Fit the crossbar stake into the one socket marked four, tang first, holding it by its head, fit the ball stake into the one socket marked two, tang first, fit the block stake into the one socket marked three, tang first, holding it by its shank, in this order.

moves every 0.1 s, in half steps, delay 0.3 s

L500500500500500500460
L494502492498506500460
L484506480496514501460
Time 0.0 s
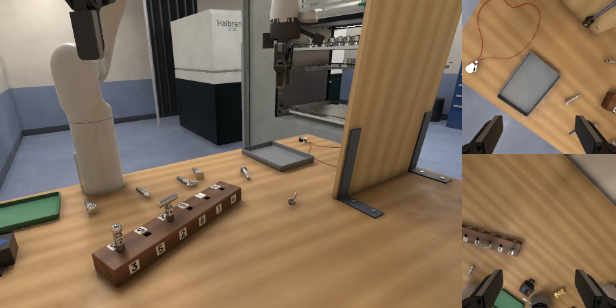C520 R467501302500600500464500407086e398407267 L537522436500600500464500407085e470411408

L470512460493526503500
L455520440490540506460
L445524427488550505477
L439526420485556505500
L437528417483558504500
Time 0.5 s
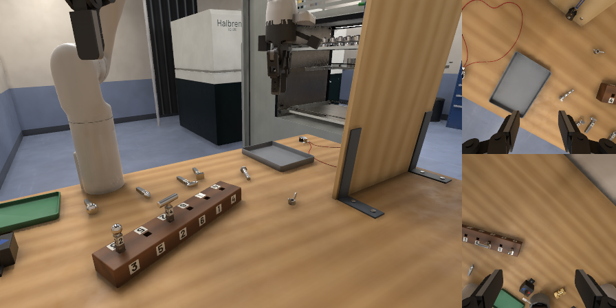C520 R467501302500600500464500407085e398407267 L531525428497600495447494416032e467410408

L436528417483556504500
L436526415481556502500
L436526415480556499500
L436526417478556499500
L436528417478554499500
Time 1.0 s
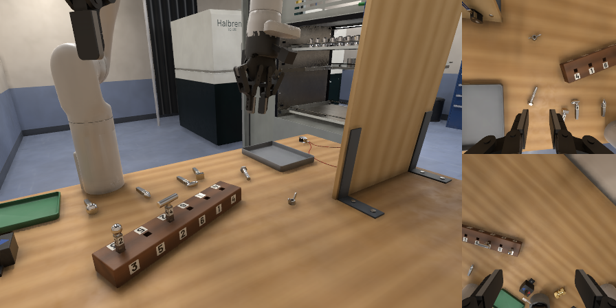C520 R467501302500600500464500407085e398407267 L515532408489598485414483452027e462407408

L437528417476554496500
L436526417475554494500
L437526419475552492500e507504512
L439526420473550492500
L442524424473548492500
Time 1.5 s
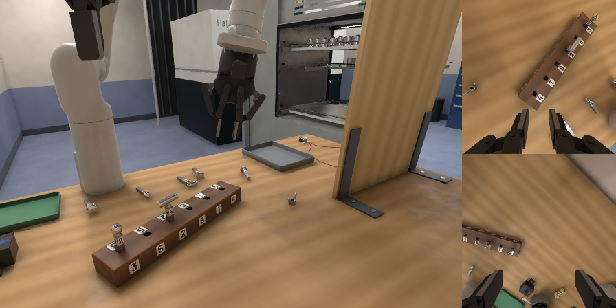C520 R467501302500600500464500407085e398407267 L497539385479594473402481507027e460407408

L443524427475546492500
L453520437477538492500
L466514455483526494500
L483508475491514496500
L494502490
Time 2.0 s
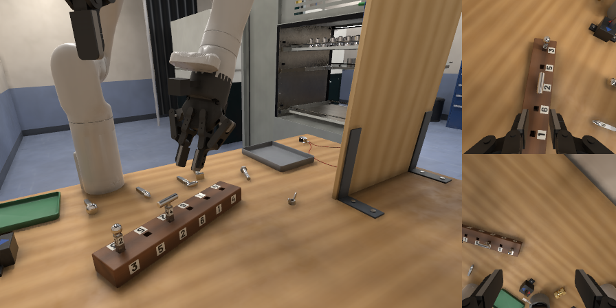C520 R467501302500600500464500407085e398407267 L480546364470588463416494554027e465409410

L500500498498500500500
hold
hold
L497510495
L492520490
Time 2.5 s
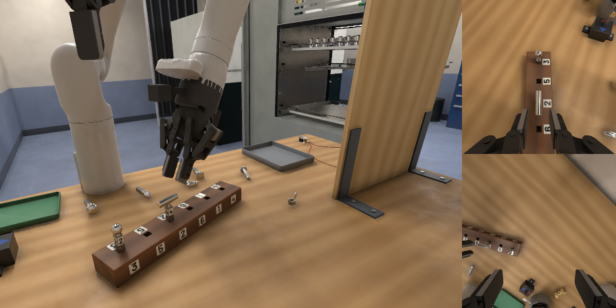C520 R467501302500600500464500407085e398407267 L477548359469587461422500562027e468410410

L489530485
L489536485
L489532485
L491524487
L495512495
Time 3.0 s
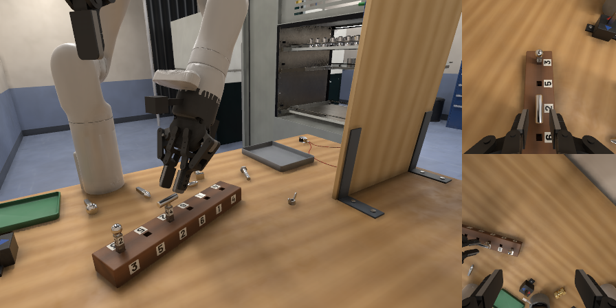C520 R467501302500600500464500407085e398407267 L475554356469587461422500562027e474414409

hold
hold
L502500500500500500473
L500500500
hold
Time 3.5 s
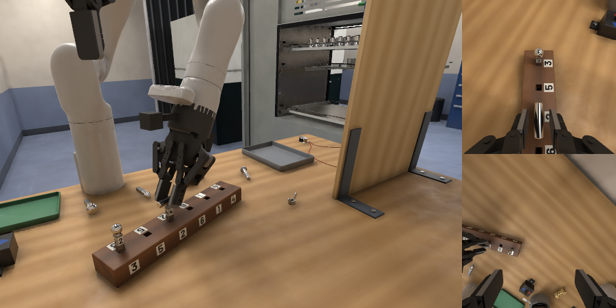C520 R467501302500600500464500407085e398407267 L474557355469587461421500562027e477415409

hold
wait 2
L500494500
L500486500
L500478498
L500472498
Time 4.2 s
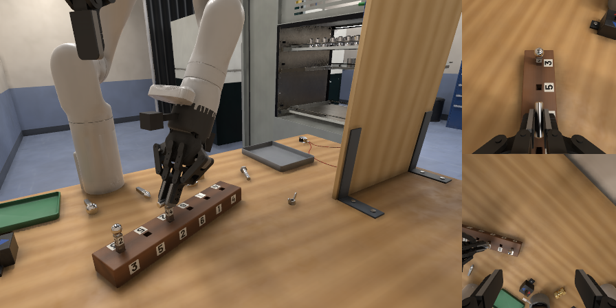C520 R467501302500600500464500407085e398407267 L474557355469587461421500562010e477415408

L502468500
L501470502
L507470512
L519472525
L538482546
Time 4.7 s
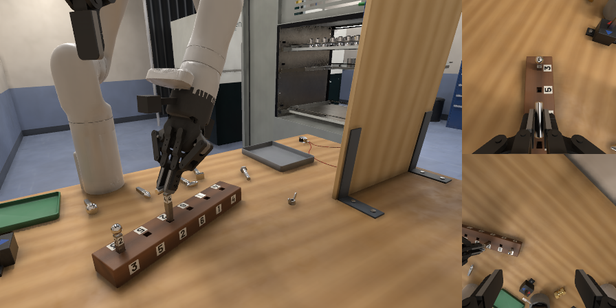C520 R467501302500600500464500407085e398407267 L474549355469587461421500562010e469411408

L552496566
L560502578
L561504580
L558504576e529518536
L550506565e527518533
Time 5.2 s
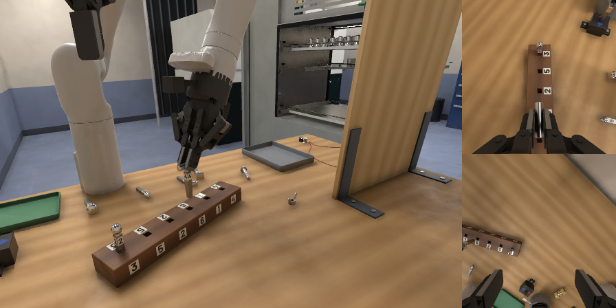C520 R467501302500600500464500407085e398407267 L485545368469587460421500562010e468411414

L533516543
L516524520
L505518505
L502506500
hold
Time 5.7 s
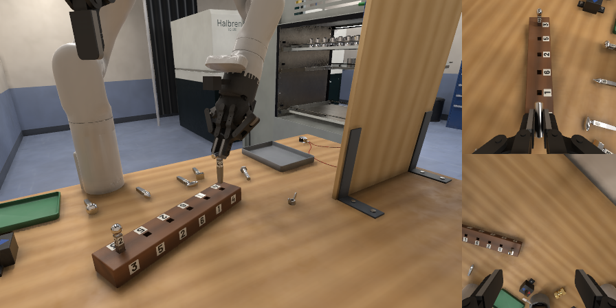C520 R467501302500600500464500407085e398407267 L496548383469586460422500562010e476415421

hold
L500498500503500497500
L500498500508500494500
L499498498512500493500
L499498498513500491500
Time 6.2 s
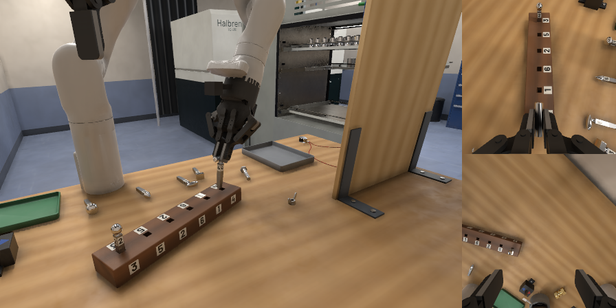C520 R467501302500600500464500407085e398407267 L496549383470587461421500562010e475415421

L498498500513500491500
L500498500510500492500
hold
hold
L500500500
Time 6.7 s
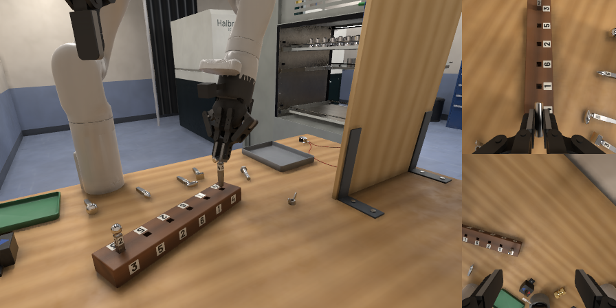C520 R467501302500600500464500407085e398407267 L496549383477592470421500562010e470412416

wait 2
L500504500
L500508500
L500508500
L500508500
L500508500
L500508500
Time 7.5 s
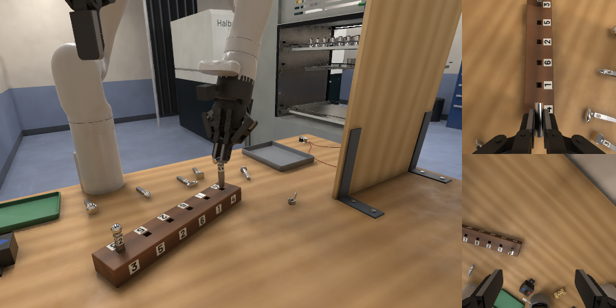C520 R467501302500600500464500407085e398407267 L496550382477593471421500562010e470411414

L500506500
hold
hold
hold
L500504500502500500500
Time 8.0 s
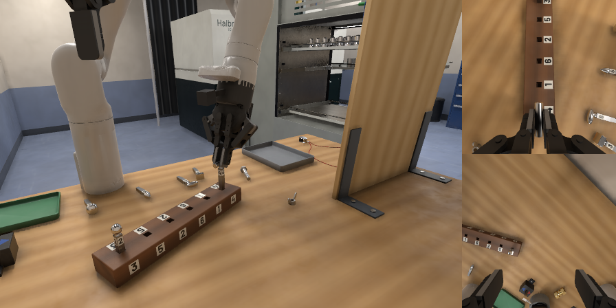C520 R467501302500600500464500407085e398407267 L496552382477593471421500562010e471412415

L500512500
L500520500
L500520500
L500518500
L500512500
L500506500
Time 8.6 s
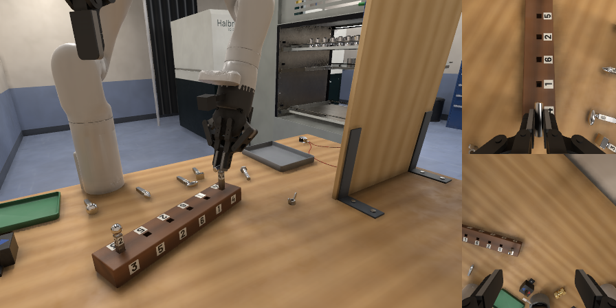C520 R467501302500600500464500407085e398407267 L496555382477593472421499562010e475414414

hold
hold
L500504500500500500515
hold
hold
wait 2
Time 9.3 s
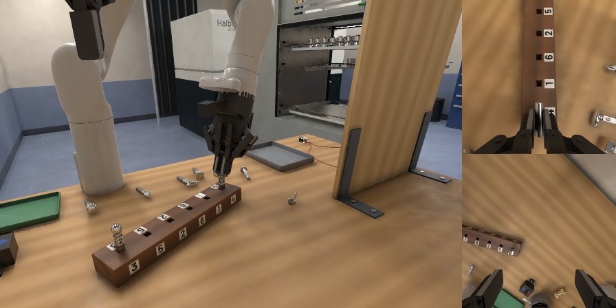C520 R467501302500600500464500407085e398407267 L496557383477593472422499562011e476415415

hold
L501496502
L501490502
L505482505
L506474508
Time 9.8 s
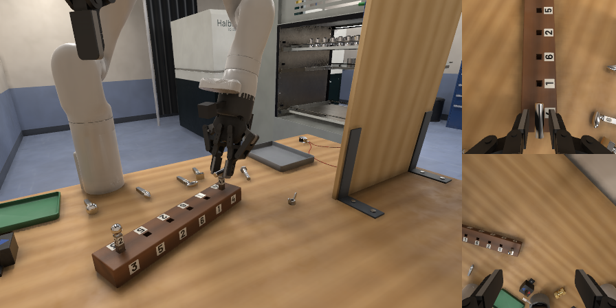C520 R467501302500600500464500407085e398407267 L496557382477593472422499562025e476415415

L503470503500506502500
L495470486499518504500
L482478463500534508507
L469494439499550514500
L458508426498560516500
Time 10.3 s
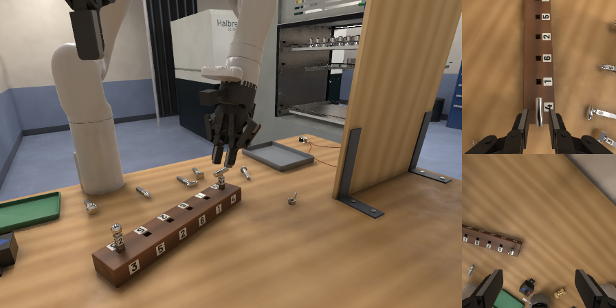C520 R467501302500600500464500407085e398407267 L496550382474593473425499567025e472412414

L455512421498562516500
L455510419498562516500
L455510421498560516500e555546431
L457510422498560516500
L459510422498560516500
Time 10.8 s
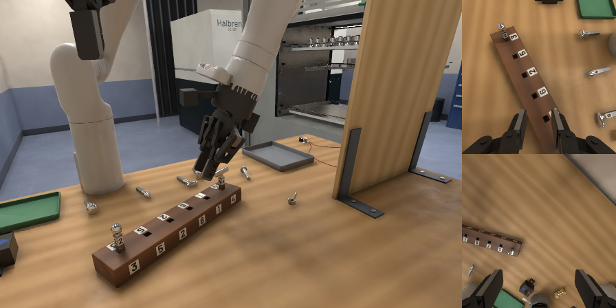C520 R467501302500600500464500407085e398407267 L486551364452587492470493595032e484420399

L459508422498562516500
L456508424498562516500
L458510426498558516500
L463510430499554514500
L470508444499544512500
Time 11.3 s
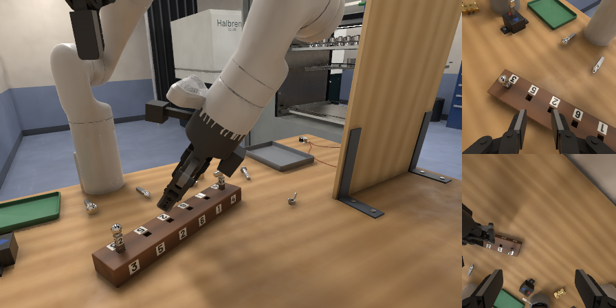C520 R467501302500600500464500407085e398407267 L474553342443580522529494596032e493434375

L479504460498532508500
L489504477499518506500
hold
L500502500500502500500
hold
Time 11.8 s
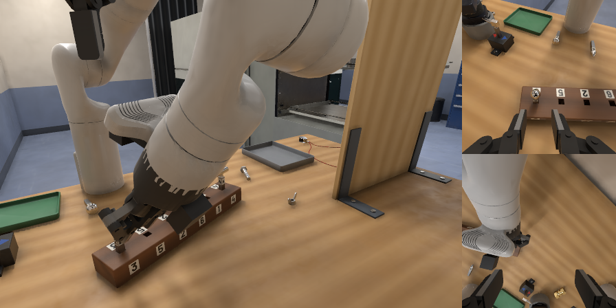C520 R467501302500600500464500407085e398407267 L467554329447574541562500579032e493446356

hold
L495508505
L487518509
L480528516
L477530517
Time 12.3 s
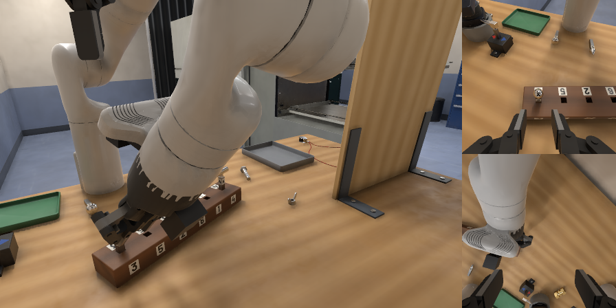C520 R467501302500600500464500407085e398407267 L466555329448574542562500578032e493447355

L480528516
L485520511
L490510506
L498502501
L500500500
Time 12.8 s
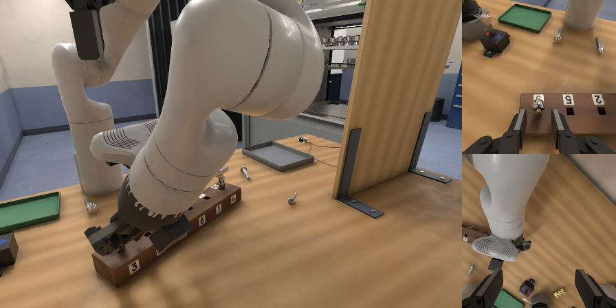C520 R467501302500600500464500407085e398407267 L461562333448574542562500578032e493448355

L500500500500500500468
hold
hold
hold
hold
hold
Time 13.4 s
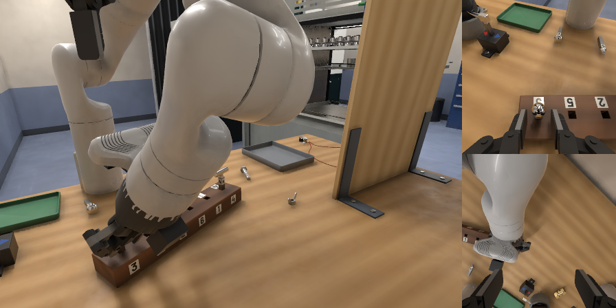C520 R467501302500600500464500407085e398407267 L461563333448574542562500578024e493448355

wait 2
L500494500
L500488500
L500478500
L500472500e499486514
L502468500
L504468501
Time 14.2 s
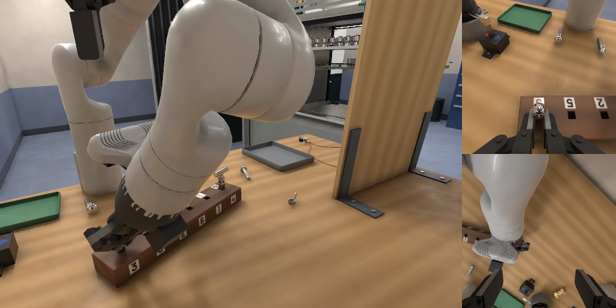C520 R467501302500600500464500407085e398407267 L460561333448574542562500578009e492446356

L508468510
L517472525
L536484546
L551496563
L556500569
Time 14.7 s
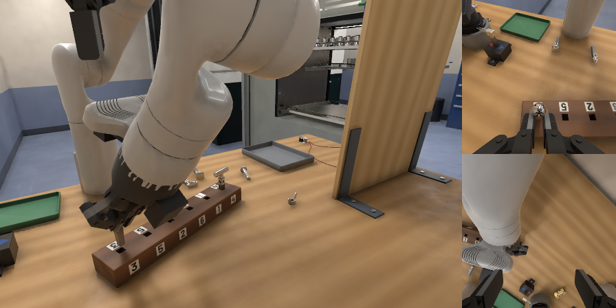C520 R467501302500600500464500407085e398407267 L461553334448574542562500578009e491442359

L549504561
L532514540
L516522520
L504518507
hold
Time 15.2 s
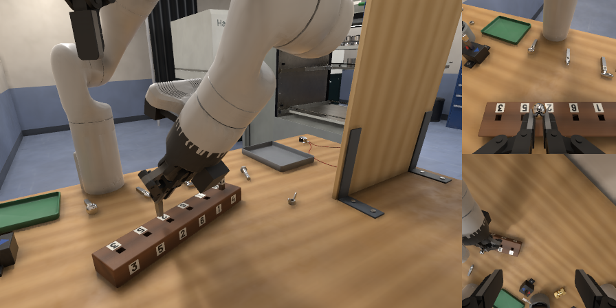C520 R467501302500600500464500407085e398407267 L475552351447574541562500579009e496439371

hold
hold
hold
L498504500
L496508499500498498500
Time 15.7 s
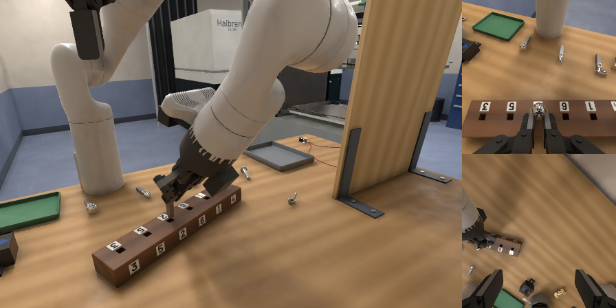C520 R467501303500600500464500407085e398407267 L476555352448574542562500578009e497440371

L498508500
L500508500
L500508500
L500510502
L500506500
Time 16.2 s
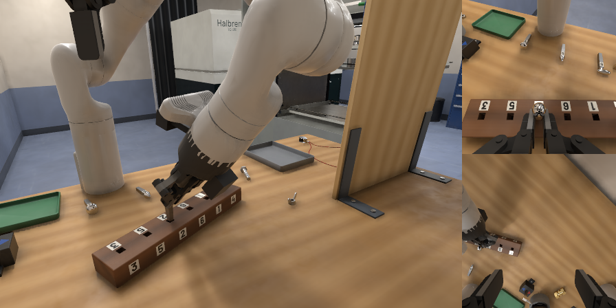C520 R467501302500600500464500407085e398407267 L476557352448575541562499579009e497441370

hold
hold
hold
L500506500501500502500
L500512500
L500520500
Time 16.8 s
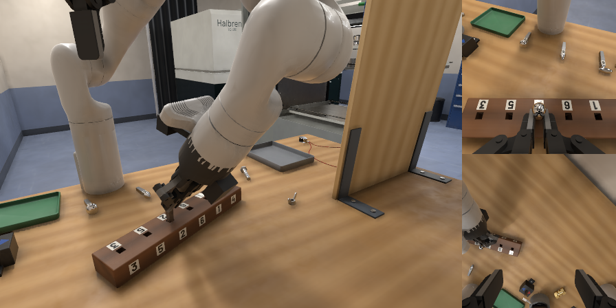C520 R467501302500600500464500407085e398407267 L475558352448575541562499579009e498442370

L500520500
L500518500
L500512500
L500506500
hold
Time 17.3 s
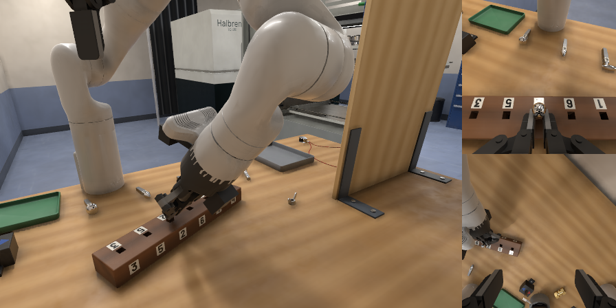C520 R467501302500600500464500407085e398407267 L475563352447574542562499579009e500445368

hold
L500504500500500500510
hold
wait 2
L502496499
L505492495
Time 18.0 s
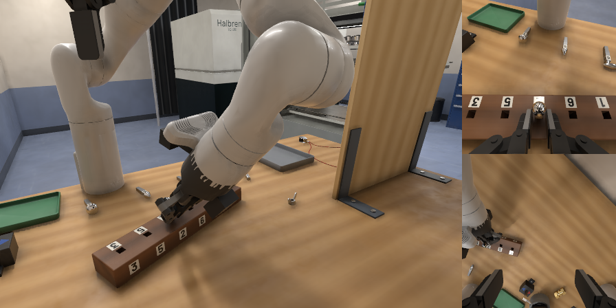C520 R467501302500600500464500407085e398407267 L475564352447573542562499579019e500446368

L510486492
L515480489
L519468490503496497500e494488507
L519452498509490490500e483474510
L517438516519478482517
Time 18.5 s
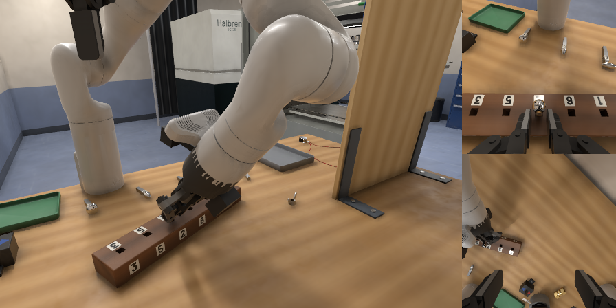C520 R467501302500600500464500407085e398407267 L477561351447574542562499579019e499445368

L508434537529464474500
L501446549533456467500
L500470553535456465500
L500488553535456465500
L500496553533456465500
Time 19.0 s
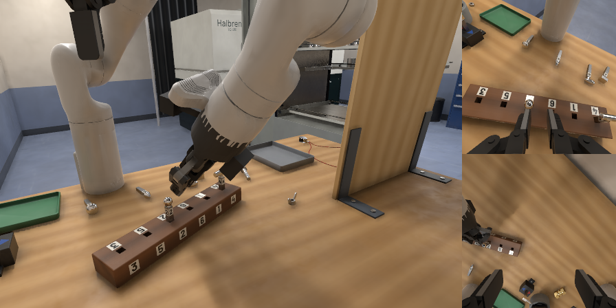C520 R467501302500600500464500407085e398407267 L481548354450575543546481587028e493436371

L500498551531456464500
L500500551531458464500
L501500549529458464500
L501500549527458463500e455478481
L501498549527458463500e443480464
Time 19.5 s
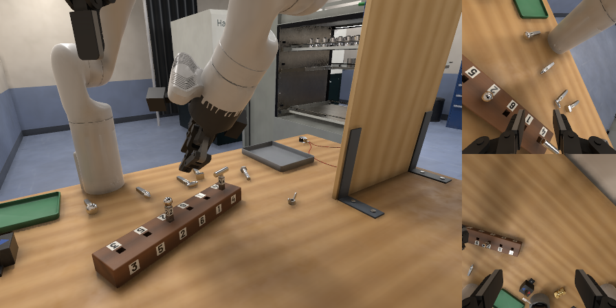C520 R467501302500600500464500407085e398407267 L481544370457577547489444582036e479424372

L501498548525458463500e440486457
L503500550525458463500e450490461
L501500548525458463500e455494467
L501500549523458462500e461494474
L501500549524458460500e469494484
